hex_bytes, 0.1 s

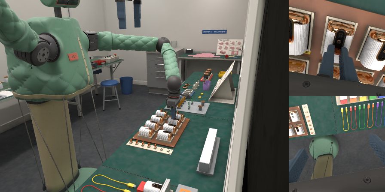R -44 8 719, 0 100 0, -33 0 -94, 110. L 159 550 1182, 0 100 0, -41 0 -91, 11. Camera 624, -1 33 94, 100 3 0

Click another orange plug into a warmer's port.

8008008008008008000007FE80082C800800800FFF
